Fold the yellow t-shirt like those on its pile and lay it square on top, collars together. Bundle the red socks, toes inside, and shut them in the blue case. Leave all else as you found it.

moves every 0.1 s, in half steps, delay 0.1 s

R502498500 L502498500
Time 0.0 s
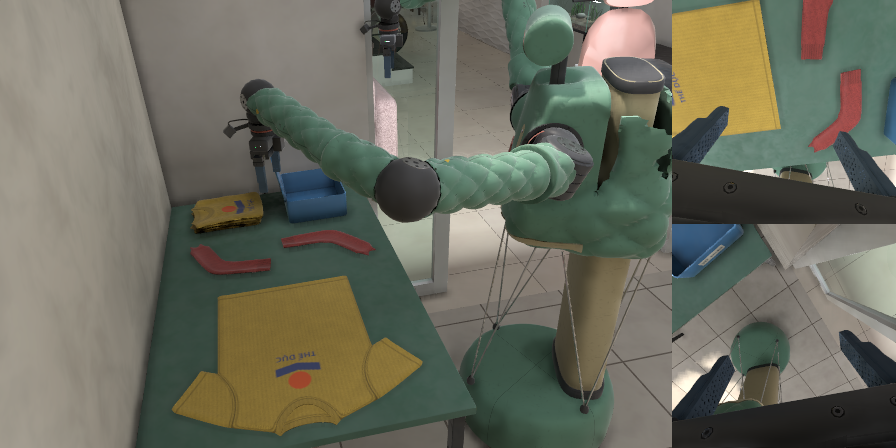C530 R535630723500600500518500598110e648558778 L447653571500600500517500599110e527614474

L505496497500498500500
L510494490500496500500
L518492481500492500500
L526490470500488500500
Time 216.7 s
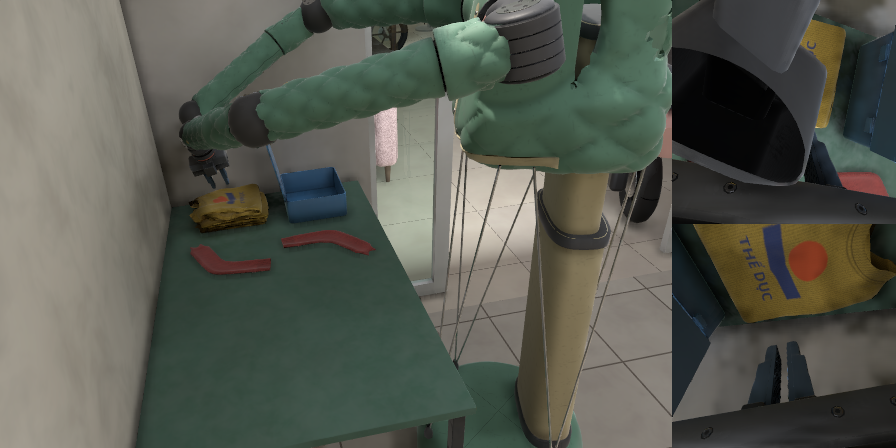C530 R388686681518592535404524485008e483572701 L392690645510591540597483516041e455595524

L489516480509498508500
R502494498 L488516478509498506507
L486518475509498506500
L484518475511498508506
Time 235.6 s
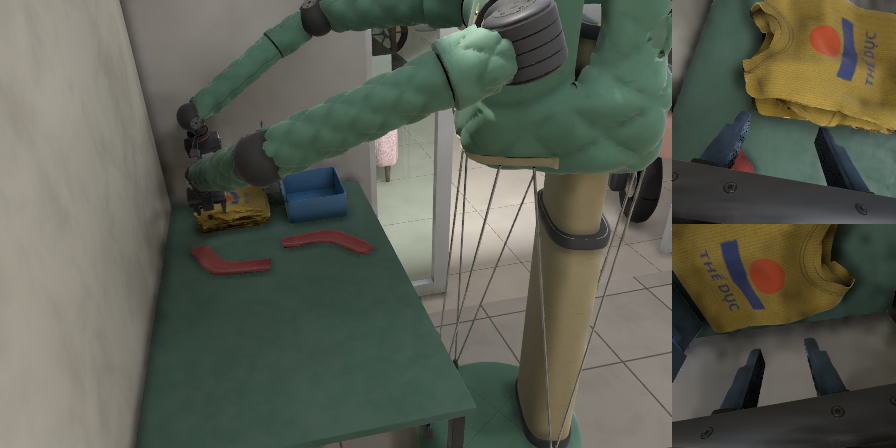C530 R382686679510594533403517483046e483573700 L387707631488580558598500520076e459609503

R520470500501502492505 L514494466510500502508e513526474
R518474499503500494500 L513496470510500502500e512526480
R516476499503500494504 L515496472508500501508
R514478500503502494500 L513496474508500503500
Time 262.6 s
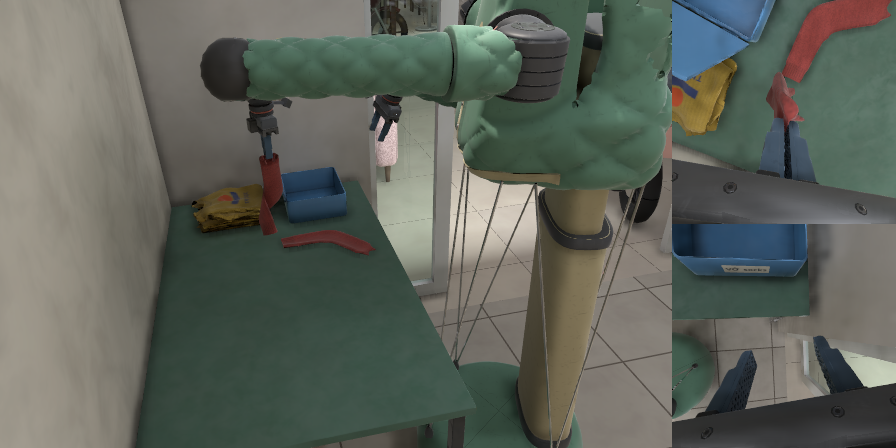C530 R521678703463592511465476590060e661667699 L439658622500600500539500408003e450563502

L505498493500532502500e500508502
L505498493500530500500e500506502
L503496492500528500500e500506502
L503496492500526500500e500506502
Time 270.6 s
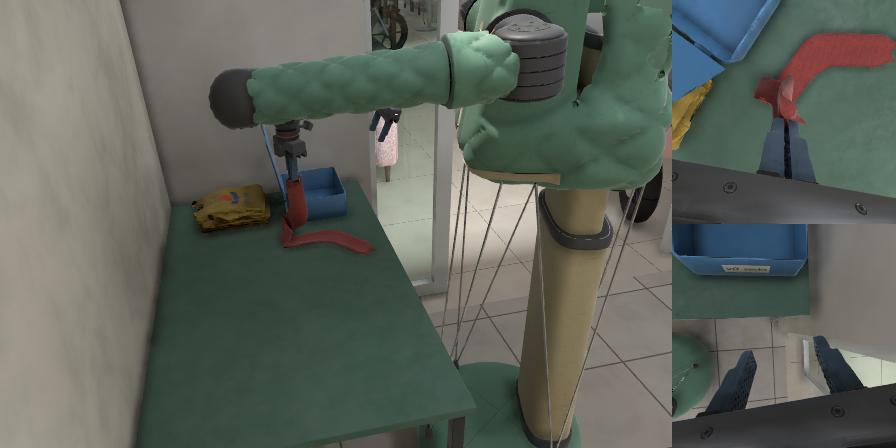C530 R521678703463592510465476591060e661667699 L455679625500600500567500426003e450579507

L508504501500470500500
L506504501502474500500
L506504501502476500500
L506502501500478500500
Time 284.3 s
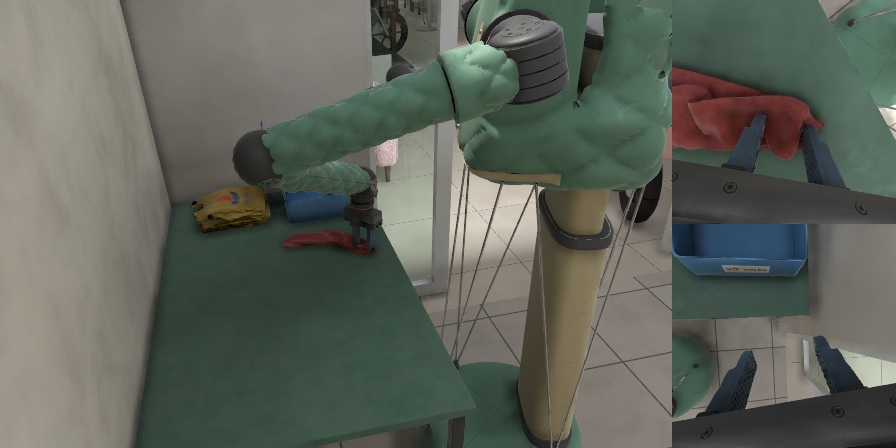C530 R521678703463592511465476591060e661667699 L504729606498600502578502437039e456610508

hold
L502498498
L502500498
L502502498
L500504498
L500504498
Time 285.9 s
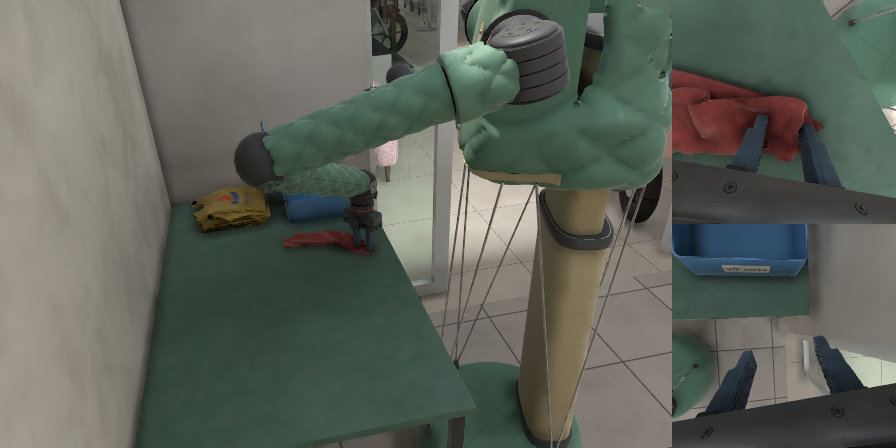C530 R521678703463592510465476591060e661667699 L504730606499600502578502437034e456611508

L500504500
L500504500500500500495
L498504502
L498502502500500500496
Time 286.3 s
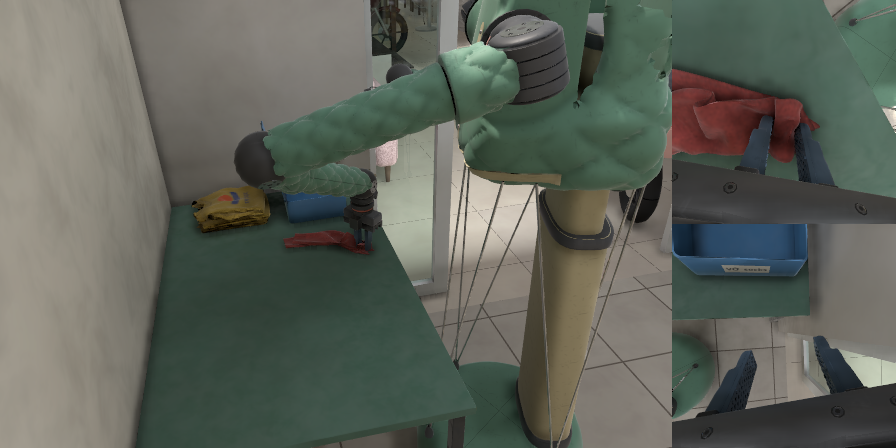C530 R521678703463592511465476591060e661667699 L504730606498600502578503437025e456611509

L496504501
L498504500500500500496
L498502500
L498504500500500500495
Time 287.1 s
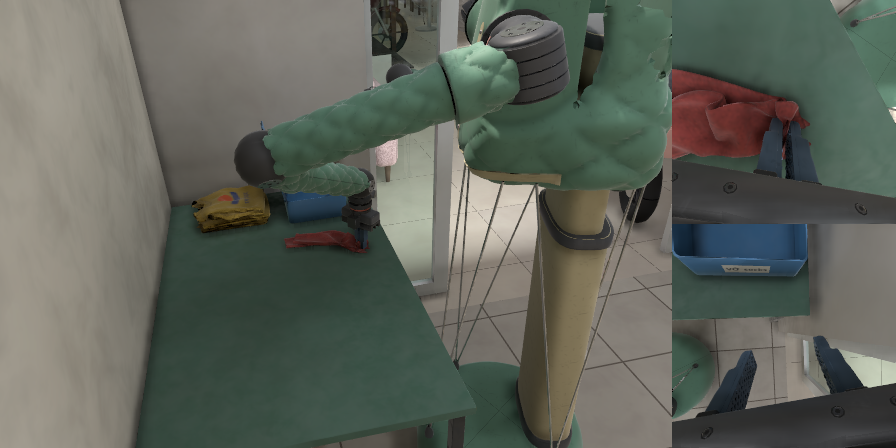C530 R521678703463592511465476591060e661667699 L503730607498600502578503437006e456611509

hold
L500502498
L500504498500500500490
L500504498
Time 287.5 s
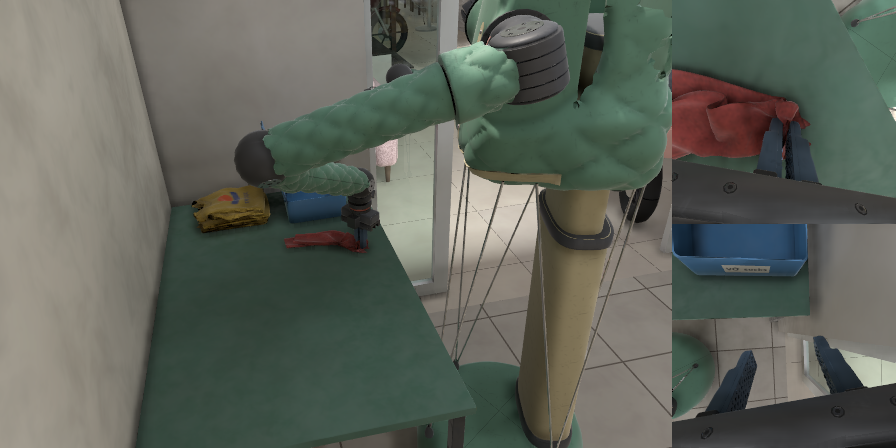C530 R521678703463592511465476591060e661667699 L502730608498600502578503437005e456611509

hold
hold
hold
L500504498
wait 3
L500500498
L498496500
L498488500498498498500
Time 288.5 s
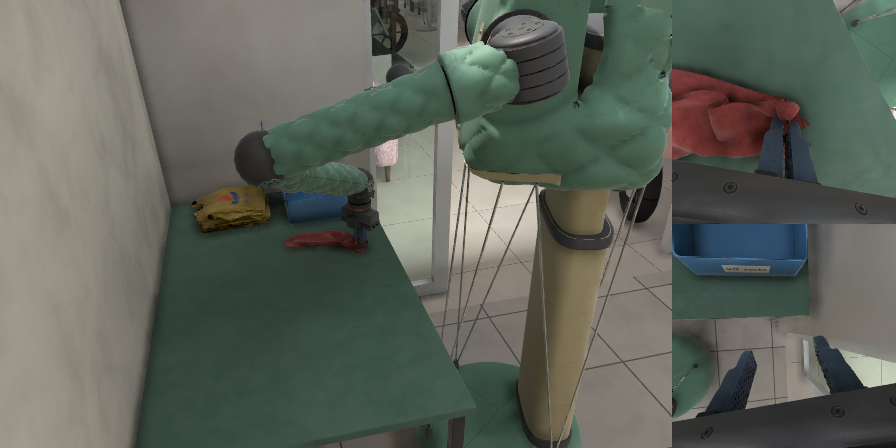C530 R521678703463592510465476591060e661667699 L502730608498600502578503437005e456611509

L498480502497498495500
L496476501497498495500
L495476503495496495500
L495476503495496495500
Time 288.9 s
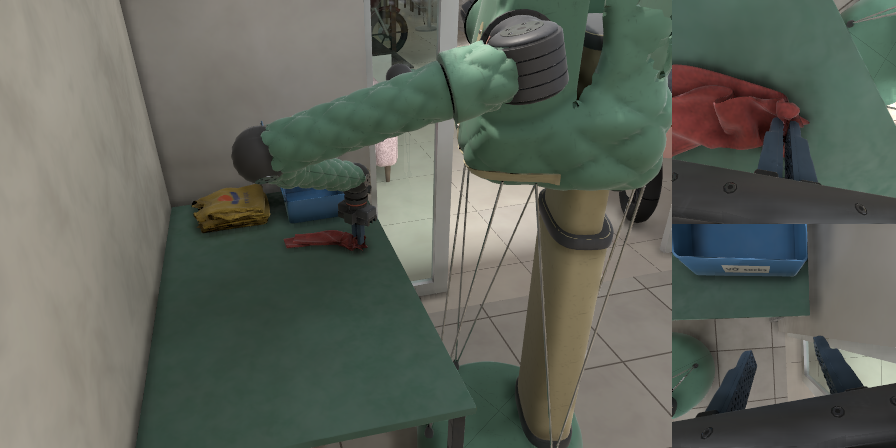C530 R521678703463592511465476591060e661667699 L501726609502600499579498439005e455608510

L495478503495496495500
L493482505495496493500
L491484506495494493500
L489484506495494493500
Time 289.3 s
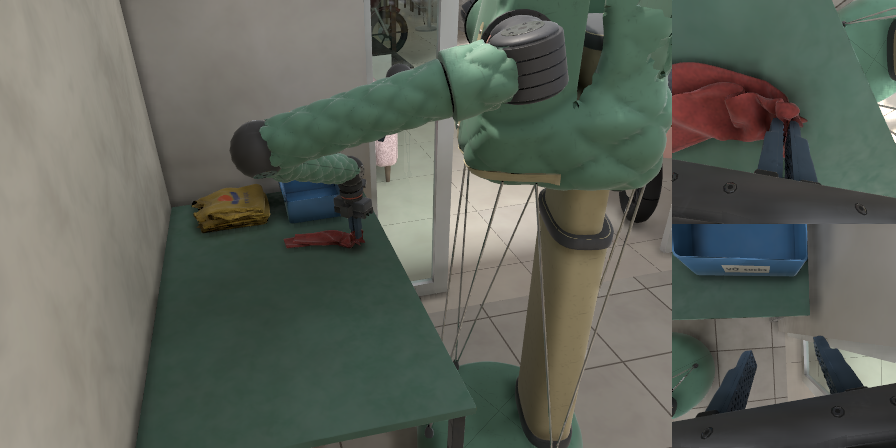C530 R521678703463592511465476591060e661667699 L499722610506600495581492442005e454606511

L487484506494494491500
L486486508494492491500e500494514
L486486510494492491500
L486488508494492489500
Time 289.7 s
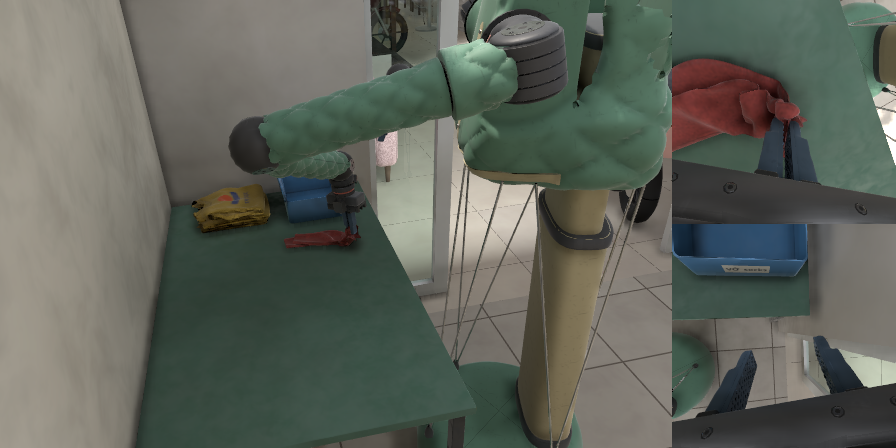C530 R521678703463592511465476591060e661667699 L495719612514599491583484446005e454604512

L486494508494492489500
L486498508494492489500
L486498508492492488500
L486500508492492488500
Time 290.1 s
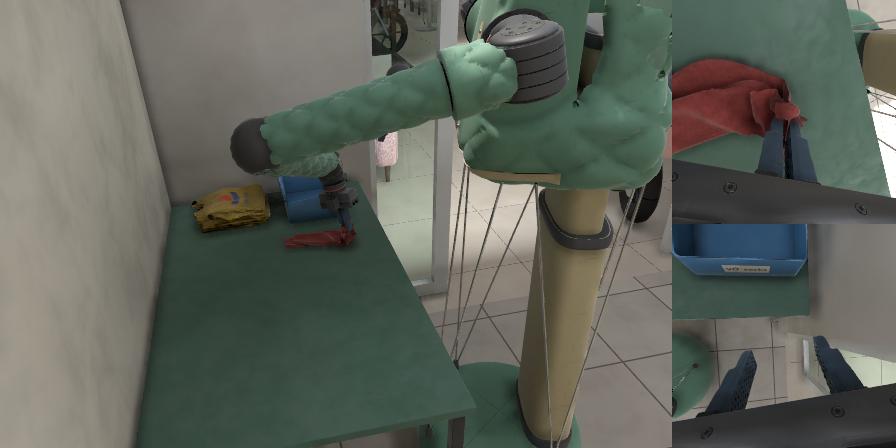C530 R521678703463592511465476591060e661667699 L492719614523596487584473453005e455606513

L488500508494492487500
L488502508494490487500
L486502508494490487500
L489504506494492489500
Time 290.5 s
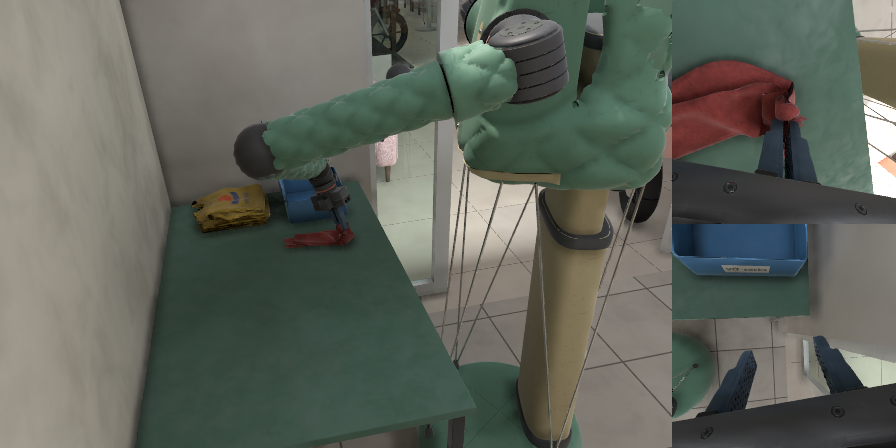C530 R521678703463592511465476591060e661667699 L488720617535592484583462461005e456610514

L489504506496492489500
L491506506496492489500e505514515
L491508505496494489500e507518517
L491510506495494491500
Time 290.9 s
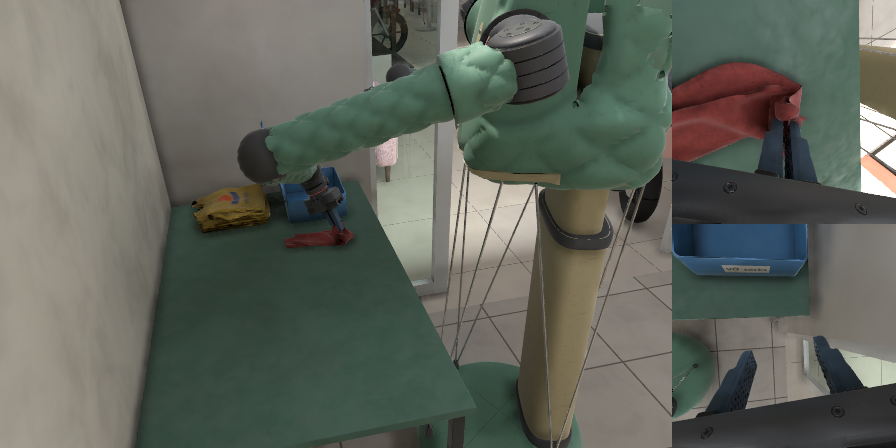C530 R521678703463592511465476591060e661667699 L486721618542589483582454466005e457613516

L491512505496492489500
L493512505495492491500
L493512503497494491500
L496508501497496493500
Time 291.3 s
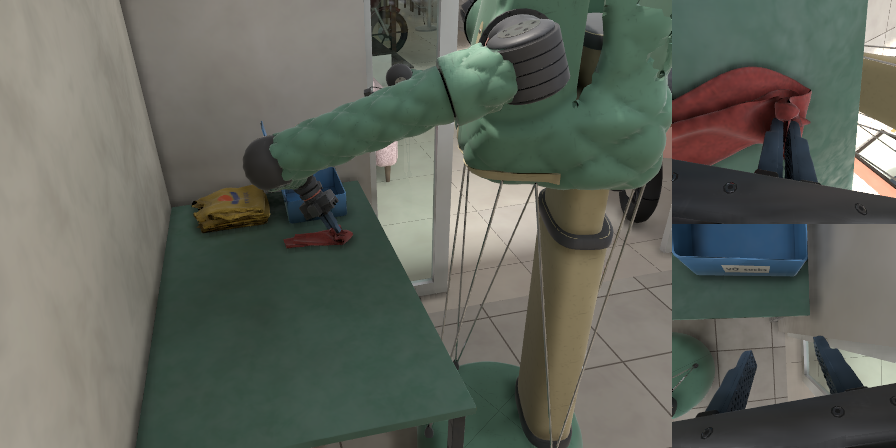C530 R521678703463592511465476591060e661667699 L484725620550585483580447472005e459618518

L498504500
L500502500
hold
hold
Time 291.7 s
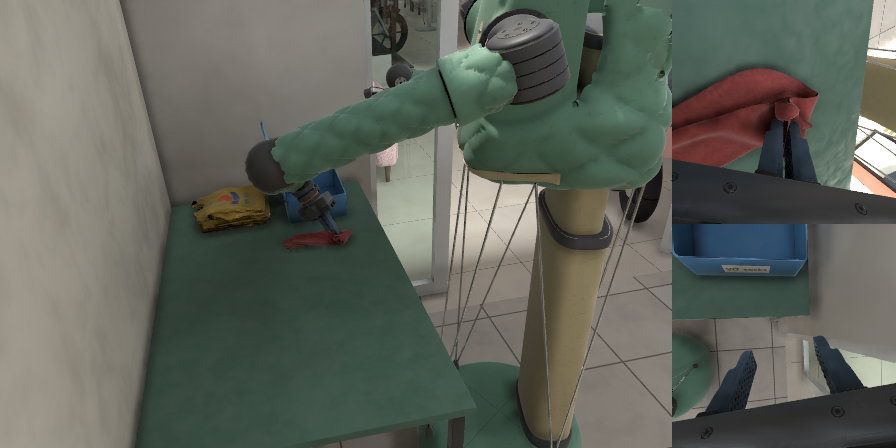C530 R521678703463592511465476591060e661667699 L484726620551584482580446472005e459619518

hold
L500498498500498498500
L498498500500496498500
L496498499498494498500
L492498499499492496500
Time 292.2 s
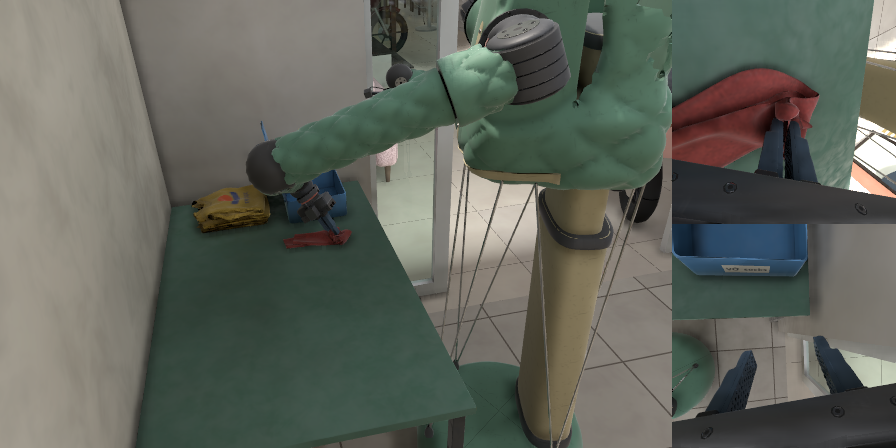C530 R521678703463592511465476591060e661667699 L483726620552584483580445474005e460620518

L492498501499492496500
L492498501499492496500
L492498499499492496500
L492498499498492498500
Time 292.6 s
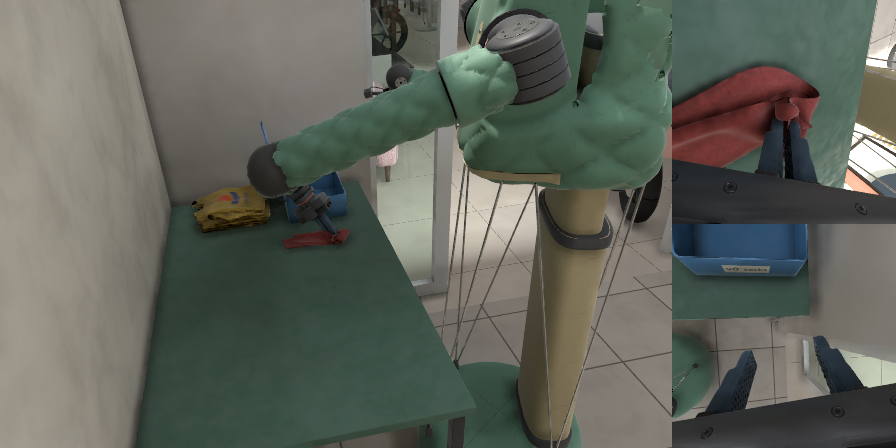C530 R521678703463592511465476591060e661667699 L481726621556582486579442479005e460622517

L494498499500494498500
L496498499500496498510
L498496500500498500505
L500496500500500500510
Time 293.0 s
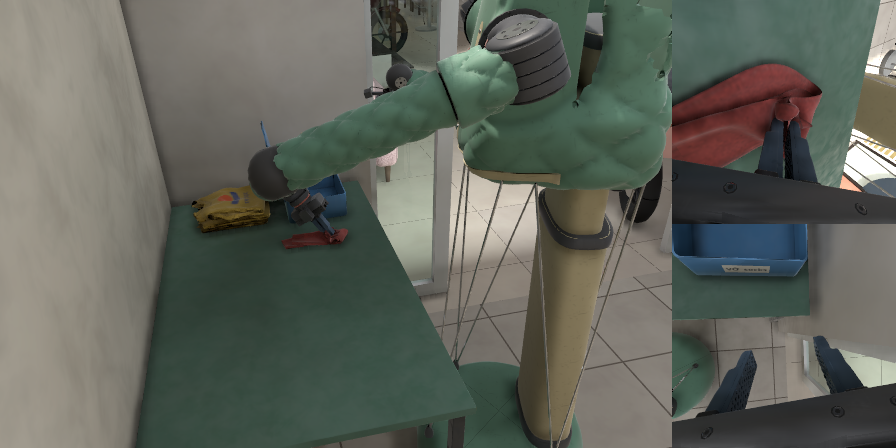C530 R521678703463592511465476591060e661667699 L479726621558581487579441482007e460622516

L498494498
L498494498500500500511
L496492497
L496492499e500498512
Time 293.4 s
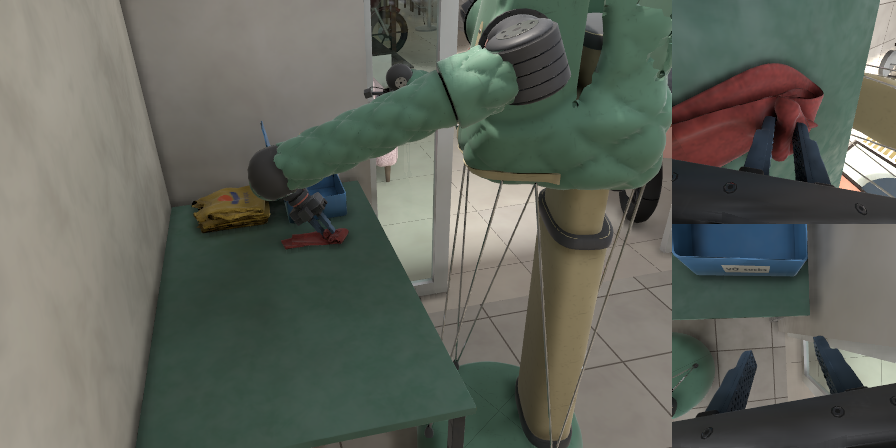C530 R521678703463592511465476591060e661667699 L478725621558581487579441482020e460622516

L492490499e498494512
L492486499
L490484500
L487482502500500500503
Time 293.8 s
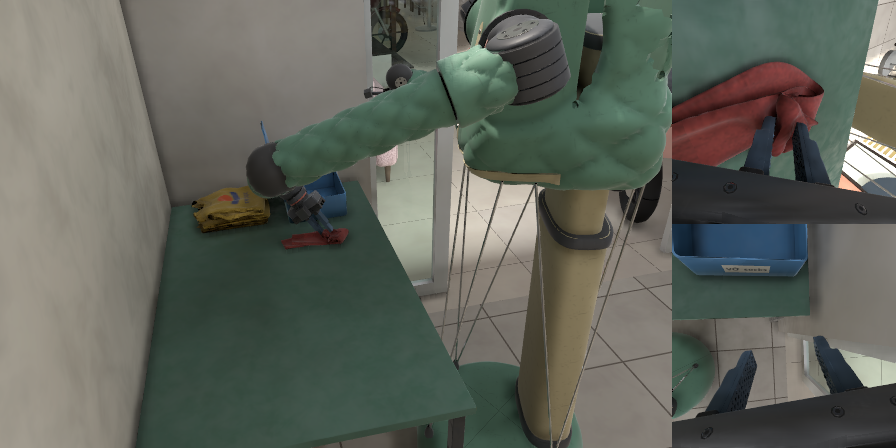C530 R521678703463592510465476591060e661667699 L477724621558581487579441482020e459620517

L488480500
L488482500
L492484501
L496486499500500500503
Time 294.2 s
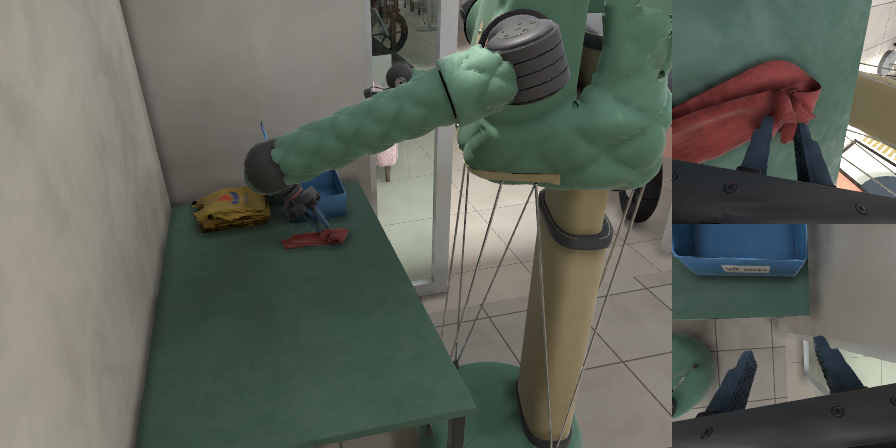C530 R521678703463592511465476591060e661667699 L474720622558581487579441482023e459618517

L500486498502500502500
L505488497501500506503
L511488496502500511500
L515488497504500513500e494482501
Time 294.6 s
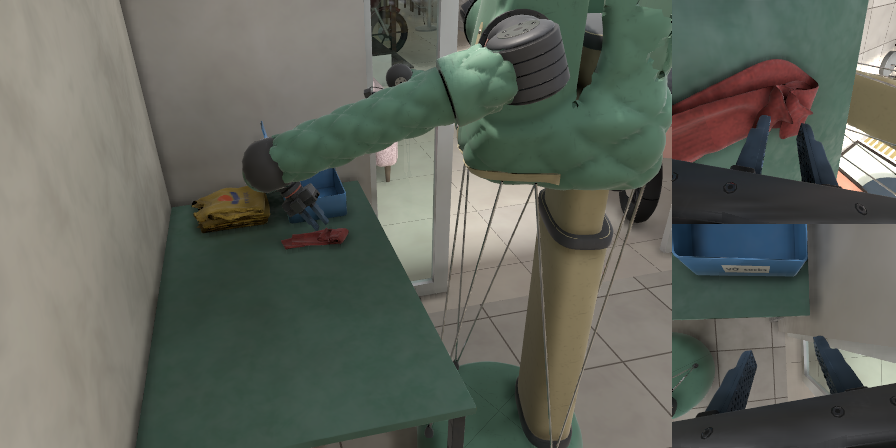C530 R521678703463592511465476591060e661667699 L474718622555582488581443482029e458616515

L515490497505502517500e492476501
L517490497505502519505e492476499
L521490496506500521500e492476499
L523490494506500525500
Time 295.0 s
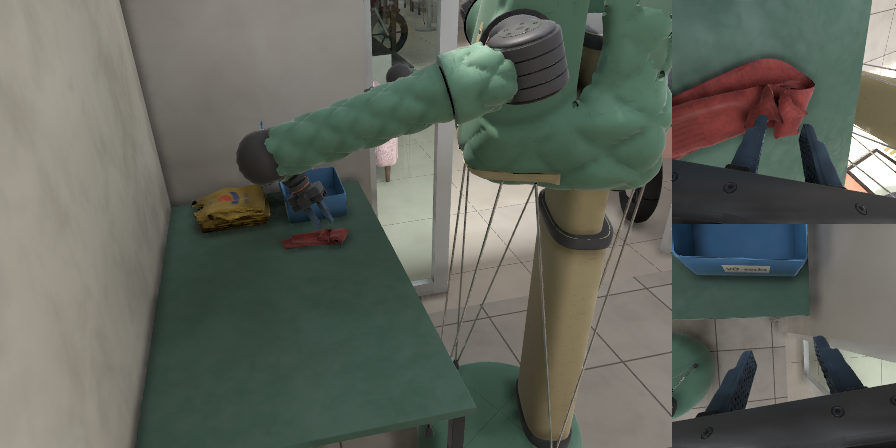C530 R521678703463592510465476591060e661667699 L478716621541591491588458479034e456609513

L521492494506502525500
L523490494508502526505
L523492494508502526500
L521492496506502525500
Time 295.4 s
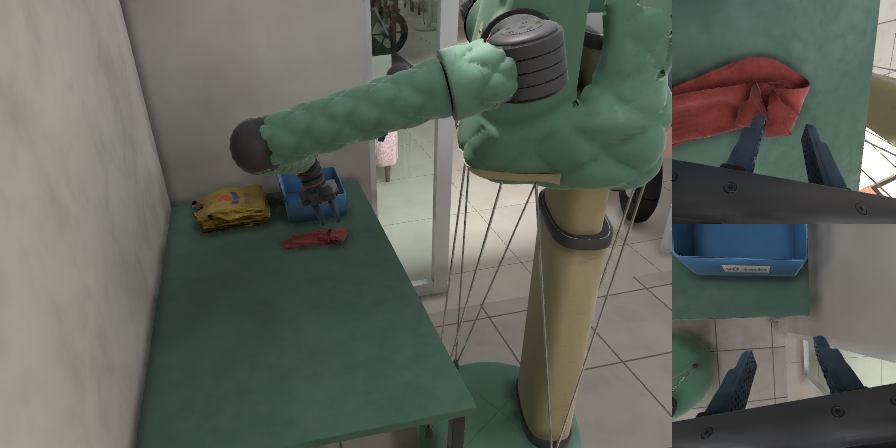C530 R521678703463592511465476591060e661667699 L482715620522597495595477477039e454602512

L521494496504500523500
L519492495506500521505e495476515
L517494495505502519500e497482518
L515494497503502515500e500494514
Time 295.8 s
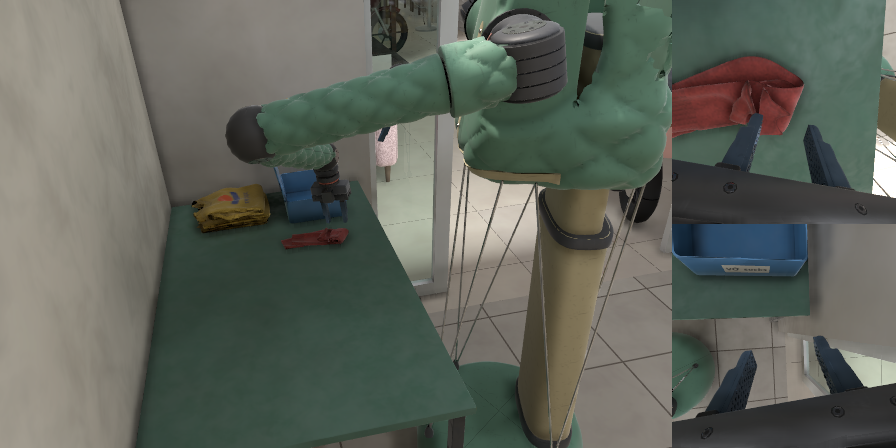C530 R521678703463592510465476591060e661667699 L486714620506600499597494475044e453597515

L511496498502500511500e500498510
L507496497501500506500e500498510
hold
L502498498500500502503
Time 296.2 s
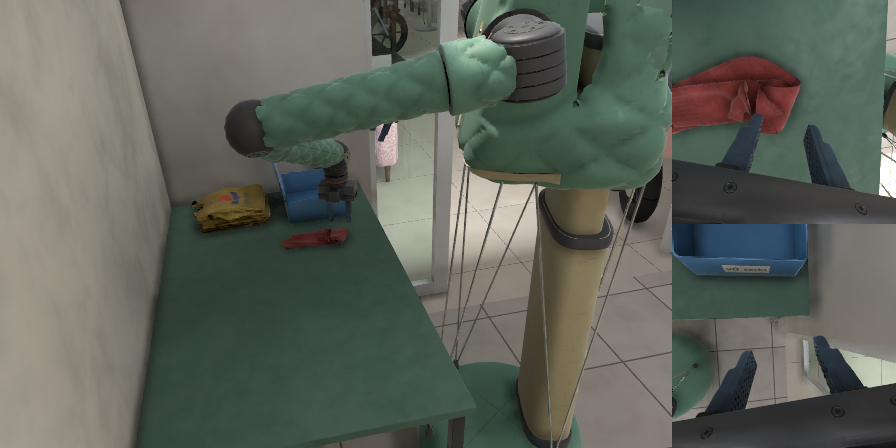C530 R521678703463592511465476591060e661667699 L488714620501600500597499475044e453596516

hold
hold
hold
hold
L502502498502502500497
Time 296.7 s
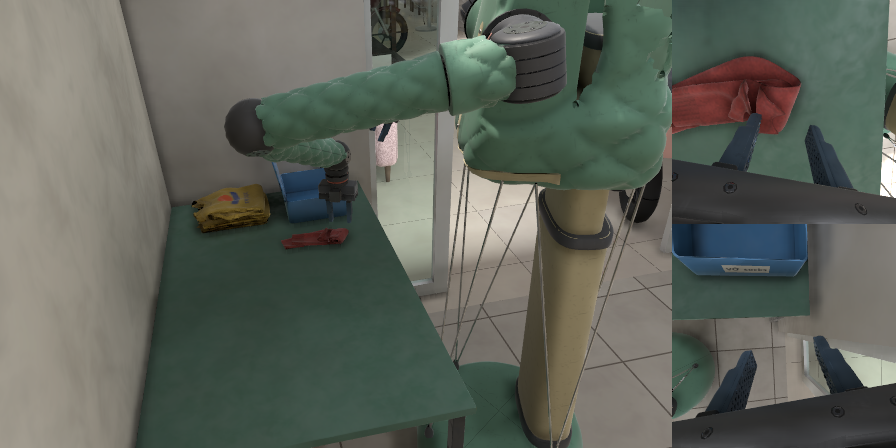C530 R521678703463592511465476591060e661667699 L488714620500600500597500475047e453596516

L502506500502502502500
L500514502503504507500
L500518502503506509496
L500520502503504507500
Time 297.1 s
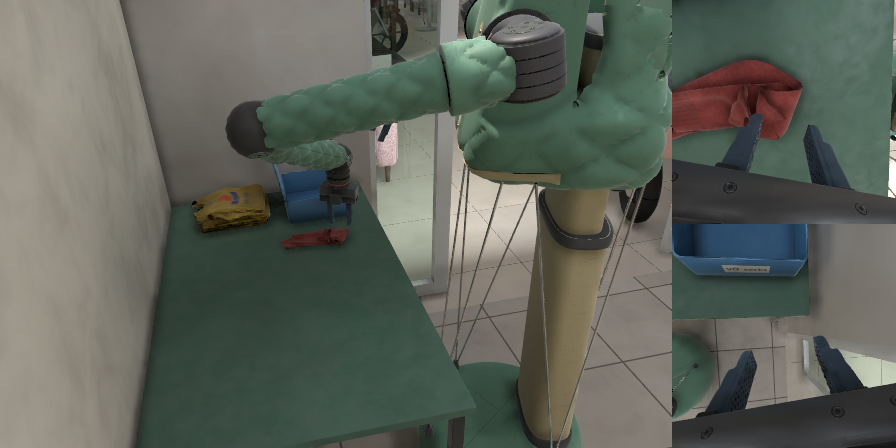C530 R521678703463592511465476591060e661667699 L488718621496600502596504472040e453598517

L498518502503502507500
L500516500
L500516500501500504500
L500516498501500504500
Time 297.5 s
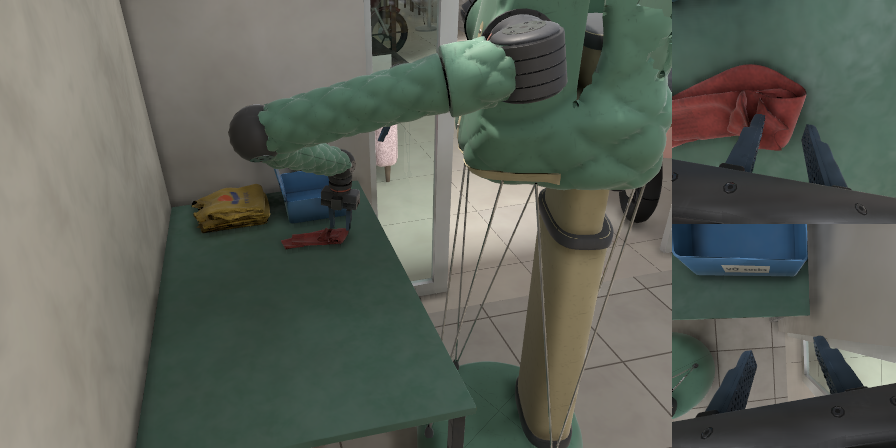C530 R521678703463592511465476591060e661667699 L487722621492600503595508471040e454601518

L502516498501500504500
L502516498501500504500
L502516498e504510513
L500512500502500502500
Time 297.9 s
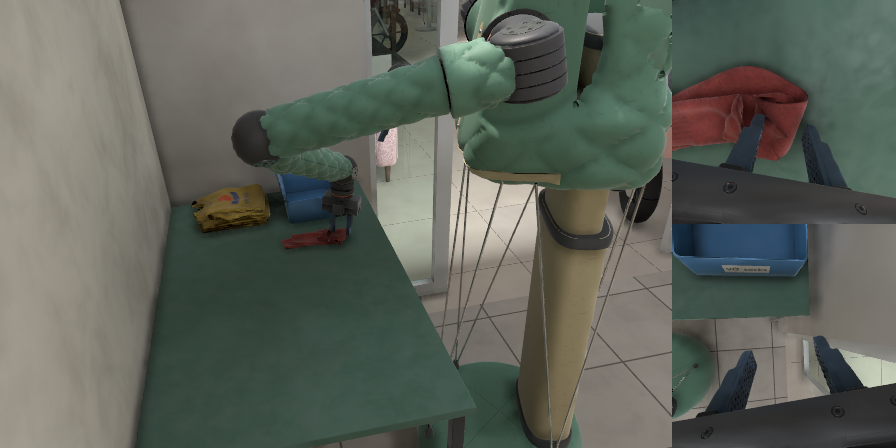C530 R521678703463592511465476591060e661667699 L487726621490599503595510471040e454604520

L500508500502500502500
L502506498
L502504498500500502500
hold
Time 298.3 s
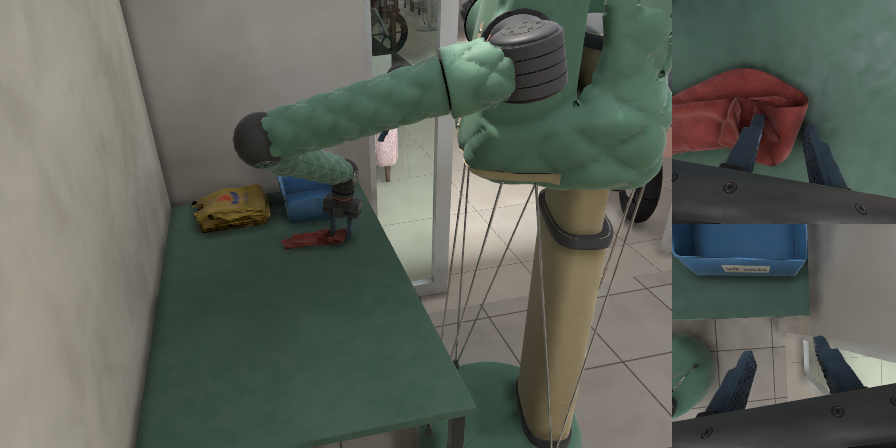C530 R521678703463592511465476591060e661667699 L487728621489599504595512471040e455605520

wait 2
L501498496
L500502498
L500504498
L502504498
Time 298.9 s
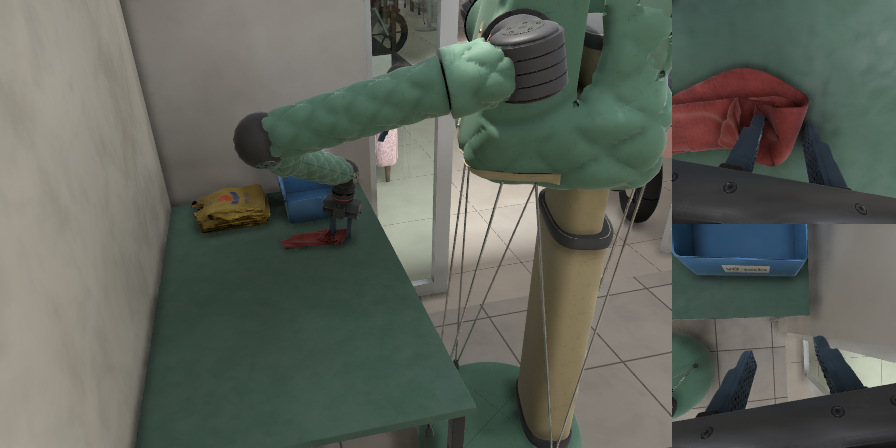C530 R521678703463592511465476591060e661667699 L487728621489599504595512471040e455605520

L500502498
L500502498
L500502498
L502502498
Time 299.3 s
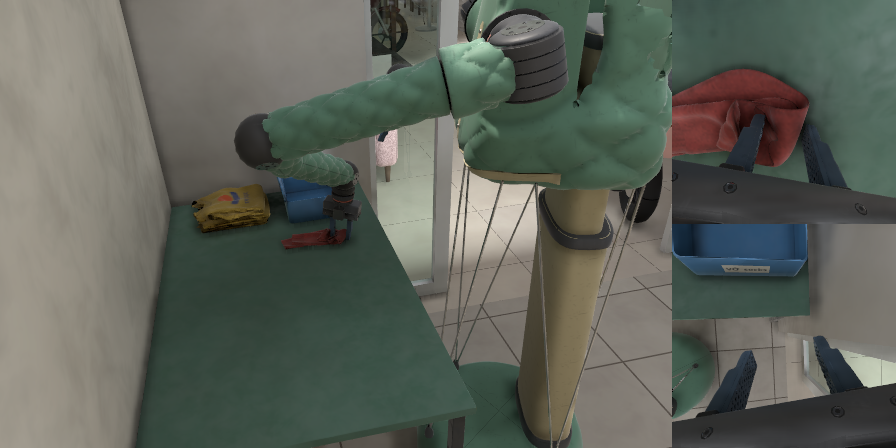C530 R521678703463592511465476591060e661667699 L487729621489599504595512471040e455606520

L502502498
L500502498
L500502498500500500495
L500504498
hold
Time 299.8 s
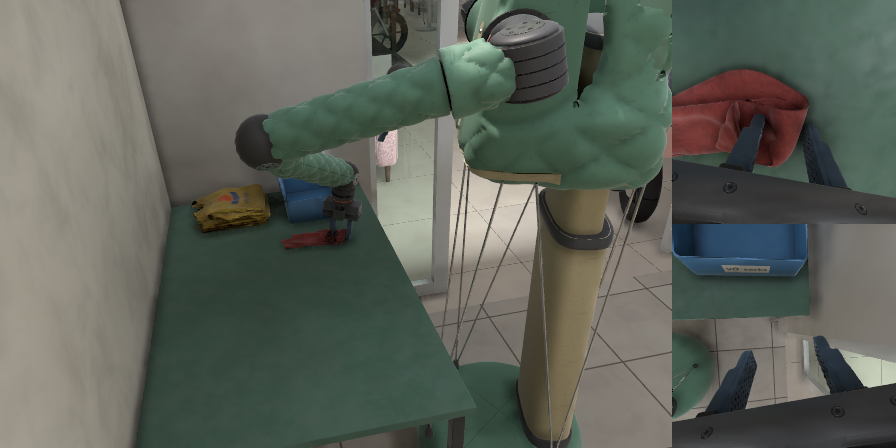C530 R521678703463592511465476591060e661667699 L486730621488599504595512471035e455606521

hold
L503502496500500498495
L500502498
L498504498500500498496
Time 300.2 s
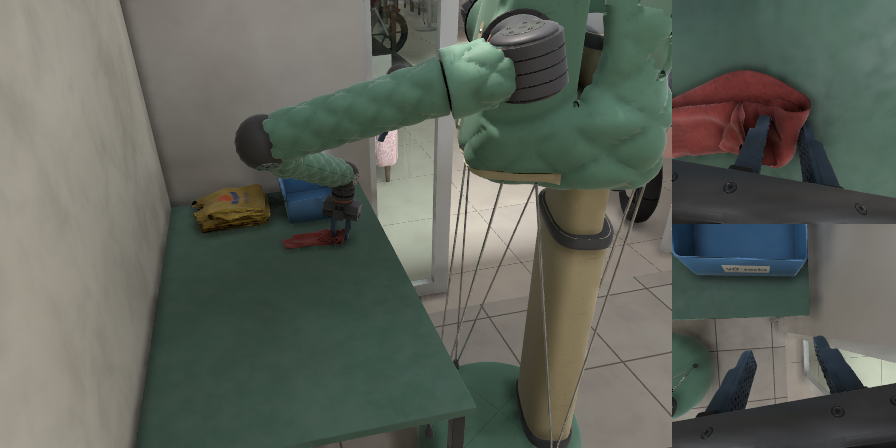C530 R521678703463592511465476591060e661667699 L486729622488599504595512471030e455606520

hold
L500504498500500500495
L498504498
L498504498500500498496
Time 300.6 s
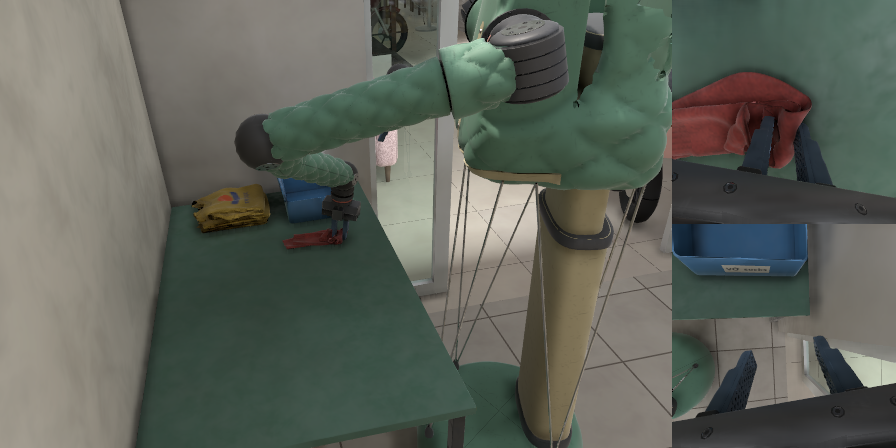C530 R521678703463592511465476591060e661667699 L486729622488599504595513471022e455606520

L498502500
L498504498500500500491
L498504498500500500491
L500504498500500500494
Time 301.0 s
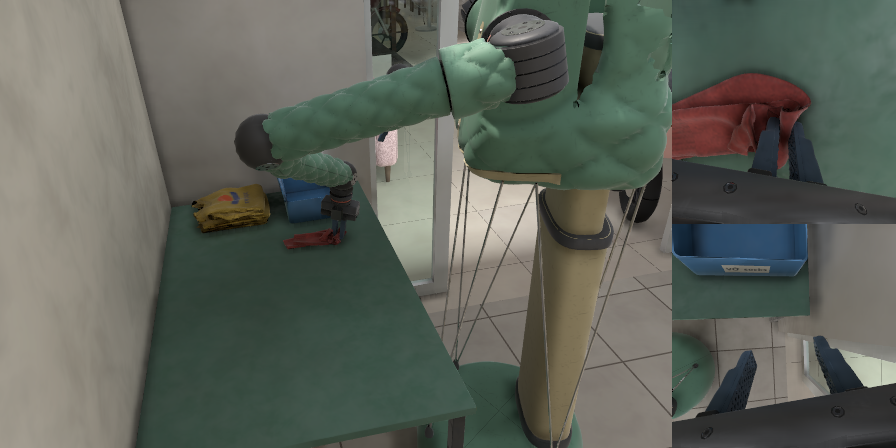C530 R521678703463592511465476591060e661667699 L485729622488599504595512472011e455606520

L500504498500500500494
hold
hold
hold
L501502496
hold
L500504498
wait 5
L500500498498500498500
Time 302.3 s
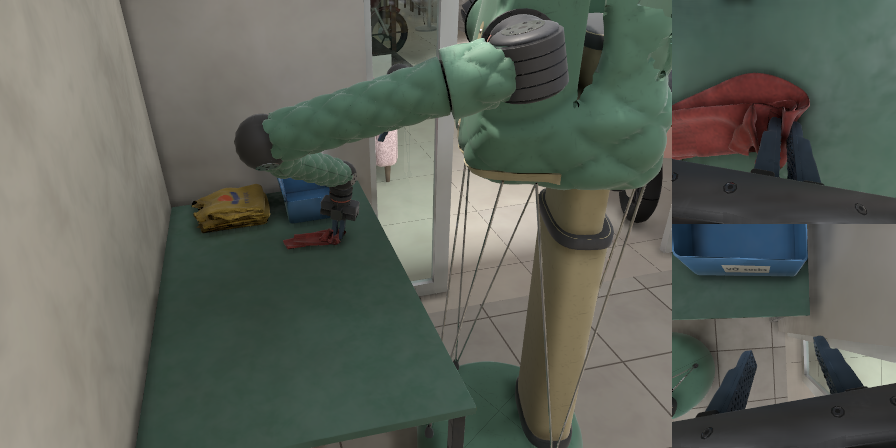C530 R521678703463592511465476591060e661667699 L485729622488599504595512472009e455606520

L498496498
L496490499499498496500
L496484499497496493500
L496478499497494491500
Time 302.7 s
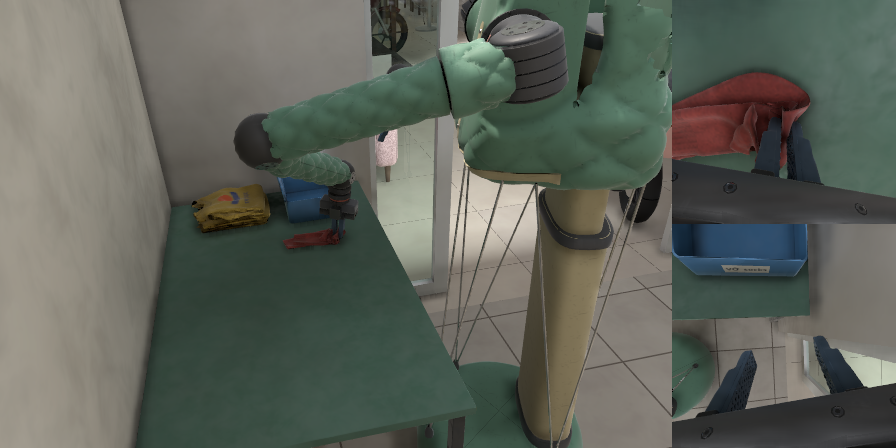C530 R521678703463592510465476591060e661667699 L484728622491600503596509472008e455605520

L496476499498494489500
L494478499496494489500
L494478499496494489500
L492480499498492489500
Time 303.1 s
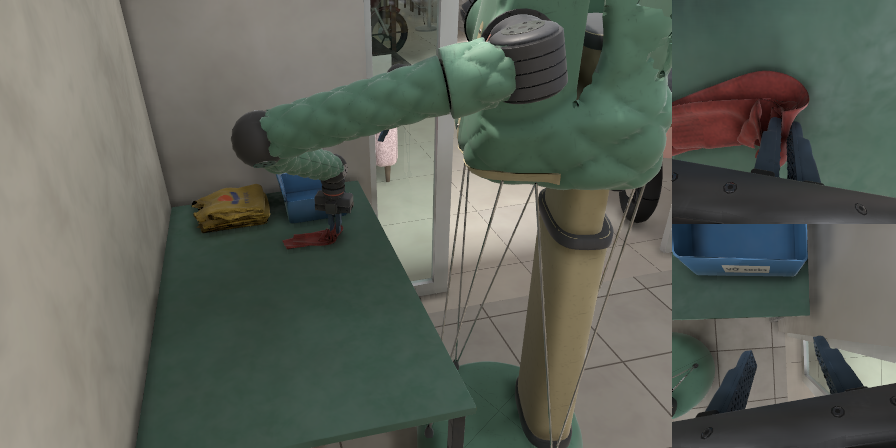C530 R521678703463592511465476591060e661667699 L482723622500600500597500477008e454603518

L490484498498492489500
L488484498498492489500
L486484498498492487500e499500494
L485486495498490486500e499500492
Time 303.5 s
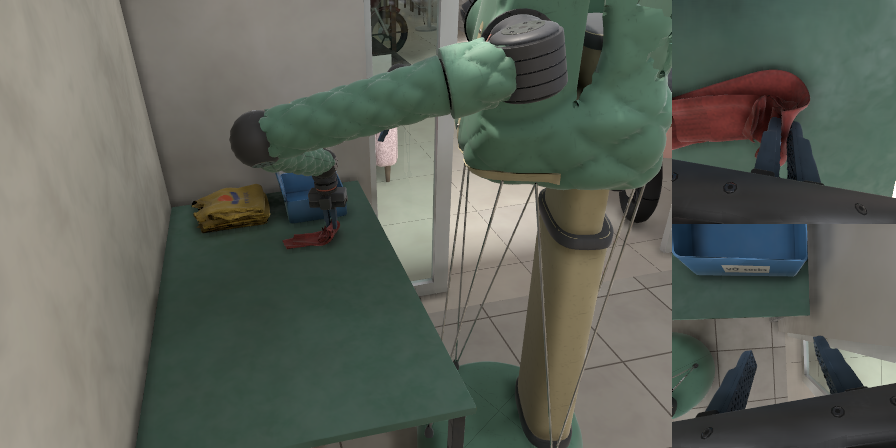C530 R521678703463592511465476591060e661667699 L480720622507600498598492482008e454602515

L482486497498490486500e502508490
L484488497498490486500e504514490
L485494495498488486500
L483496495498488486500
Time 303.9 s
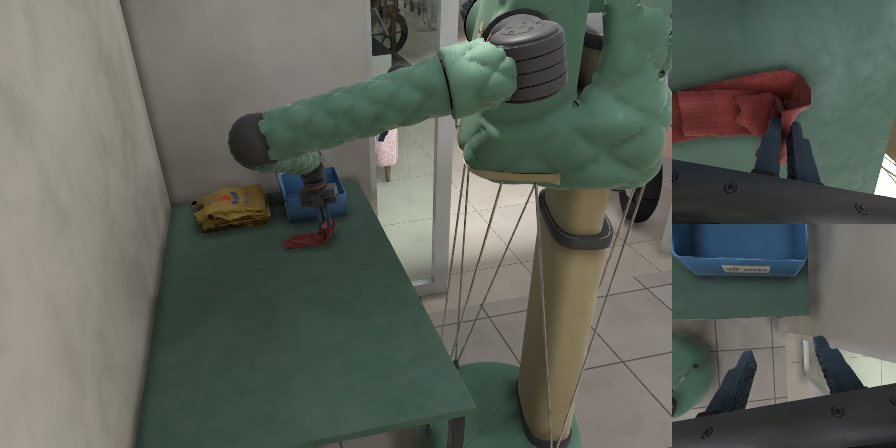C530 R521678703463592511465476591060e661667699 L475718622520598498598480491008e454604512

L485498495499490484500
L485500495499490484500
L482500497499488484500
L483502495501488484500
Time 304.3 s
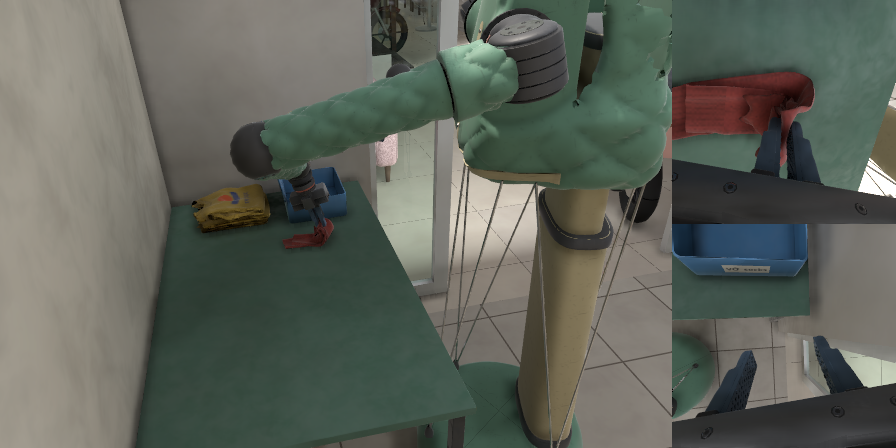C530 R521678703463592511465476591060e661667699 L471718621532595499595468499008e455608509

L483502495501490484500
L485502495501490484500
L489502496501490484500
L489504496500490486500
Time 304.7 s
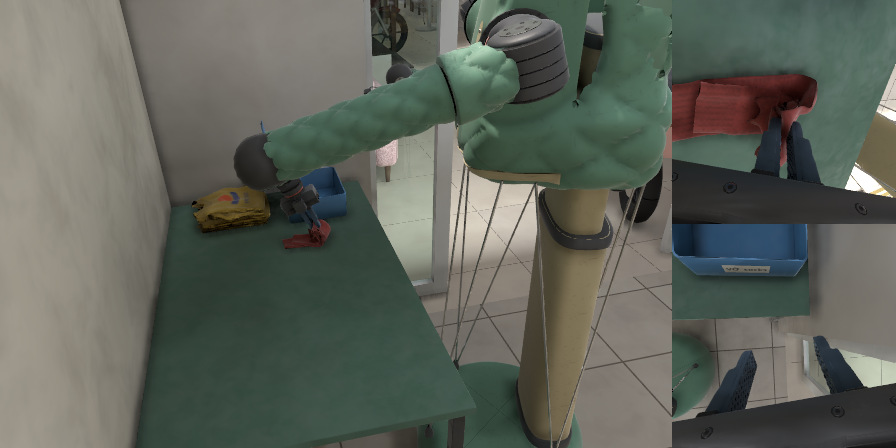C530 R521678703463592511465476591060e661667699 L468719621542591502590458505008e457614506

L489506496500490486500e507522505
L490508496502492486500
L490508498502492486500
L490508496502492486500
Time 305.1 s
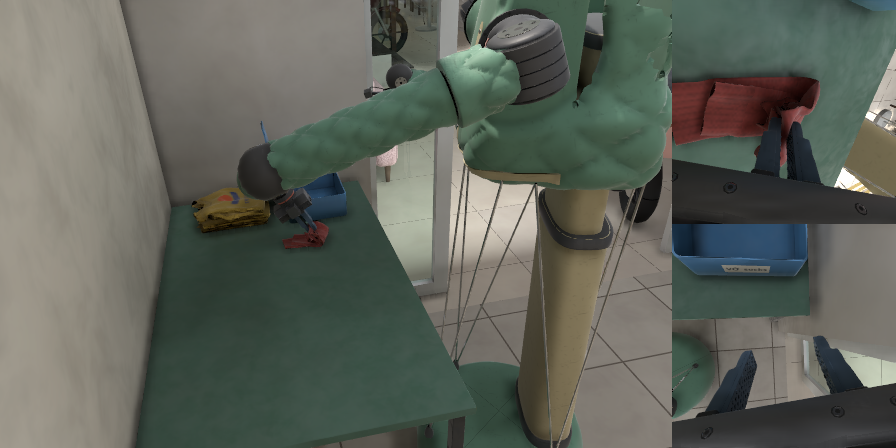C530 R521678703463592510465476591060e661667699 L465721620551586506585448510008e459619505

L491510494502492486500
L492508497502492488500
L494508497501494492500
L498506498501496494500
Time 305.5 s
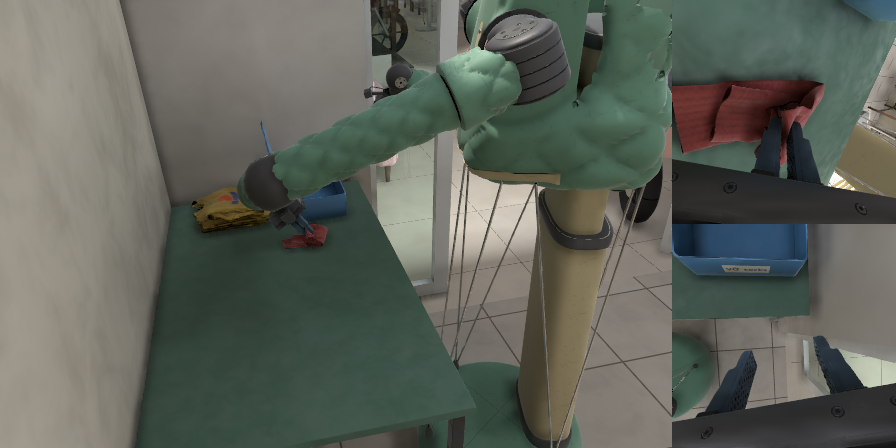C530 R521678703463592511465476591060e661667699 L463724620559580511579440514008e461624505

L498502498501496496500
hold
hold
L502496498500500498500
